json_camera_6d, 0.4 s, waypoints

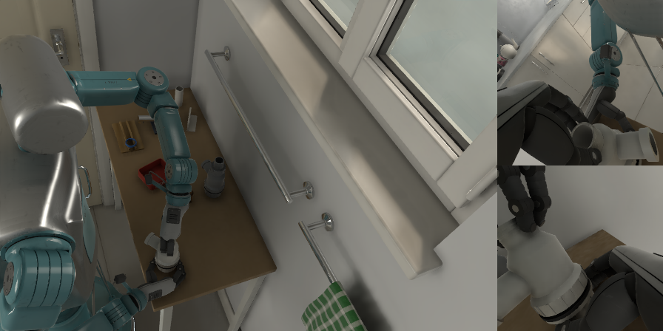R -245 293 1242, 0 -53 85, 98 17 11, 51, tips 15 12 124, 20 78 125, 4 79 125. L -227 215 1157, -19 62 76, 0 -77 63, 32, tips 15 -23 124, 21 -69 126, 4 -70 125. Base. Camera 1949, 19 -63 -76
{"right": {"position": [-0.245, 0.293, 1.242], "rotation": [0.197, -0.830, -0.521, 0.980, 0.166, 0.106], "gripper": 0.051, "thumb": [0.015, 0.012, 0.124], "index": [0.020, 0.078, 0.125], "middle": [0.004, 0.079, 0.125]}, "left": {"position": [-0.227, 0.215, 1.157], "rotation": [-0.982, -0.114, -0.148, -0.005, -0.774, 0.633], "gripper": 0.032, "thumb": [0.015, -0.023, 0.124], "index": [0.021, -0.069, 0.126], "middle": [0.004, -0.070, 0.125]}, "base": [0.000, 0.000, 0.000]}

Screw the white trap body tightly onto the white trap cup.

{"right": {"position": [-0.245, 0.293, 1.242], "rotation": [0.197, -0.831, -0.521, 0.980, 0.165, 0.108], "gripper": 0.037, "thumb": [0.019, 0.053, 0.112], "index": [0.020, 0.052, 0.119], "middle": [0.004, 0.065, 0.122]}, "left": {"position": [-0.228, 0.215, 1.157], "rotation": [-0.660, -0.651, 0.374, 0.727, -0.431, 0.534], "gripper": 0.017, "thumb": [0.015, -0.040, 0.120], "index": [0.021, -0.057, 0.123], "middle": [0.005, -0.064, 0.123]}, "base": [0.000, 0.000, 0.000]}
